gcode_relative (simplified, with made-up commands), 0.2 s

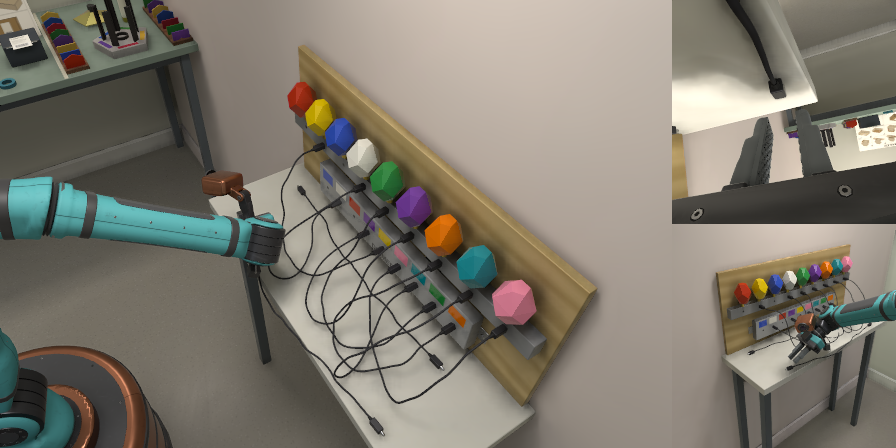R 618 254 867, -19 80 -56, -97 -23 0, 22. Camera 682 -624 1761, 13 68 -72, 98 -18 0

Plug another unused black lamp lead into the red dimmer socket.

G91 G1 X-0.4 Y4.8 Z-18.4 A0.0 B0.1 C0.4 S22.4
